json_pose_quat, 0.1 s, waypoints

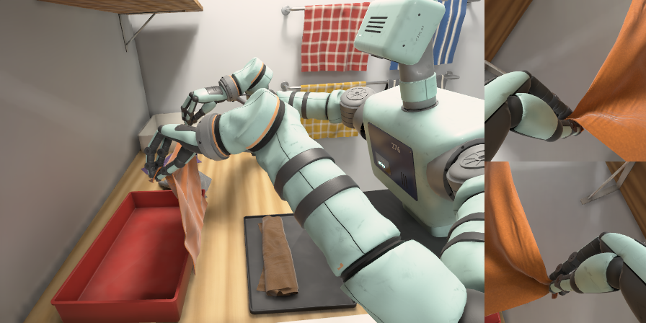R 617 -101 1057, 62 -6 -78, 70 49 52, 0, tips 13 35 106, 19 43 106, 3 38 105. L 639 158 1057, 62 -5 -79, -65 53 -54, 0, tips 11 -32 105, 14 -42 105, 3 -39 105. Base. Camera 520 573 1258, -4 -90 -43, -100 7 -5
{"right": {"position": [0.617, -0.101, 1.057], "rotation": [0.296, 0.485, 0.810, 0.143], "gripper": 0.000, "thumb": [0.013, 0.035, 0.106], "index": [0.019, 0.043, 0.106], "middle": [0.003, 0.038, 0.105]}, "left": {"position": [0.639, 0.158, 1.057], "rotation": [0.273, -0.449, 0.831, -0.180], "gripper": 0.000, "thumb": [0.011, -0.032, 0.105], "index": [0.014, -0.042, 0.105], "middle": [0.003, -0.039, 0.105]}, "base": [0.000, 0.000, 0.000]}

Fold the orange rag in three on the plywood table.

{"right": {"position": [0.644, -0.103, 1.050], "rotation": [0.295, 0.486, 0.811, 0.143], "thumb": [0.016, 0.068, 0.089], "index": [0.015, 0.023, 0.095], "middle": [0.005, 0.030, 0.099]}, "left": {"position": [0.665, 0.156, 1.049], "rotation": [0.273, -0.452, 0.830, -0.180], "thumb": [0.014, -0.050, 0.099], "index": [0.016, -0.031, 0.101], "middle": [0.004, -0.034, 0.103]}, "base": [0.000, 0.001, 0.000]}
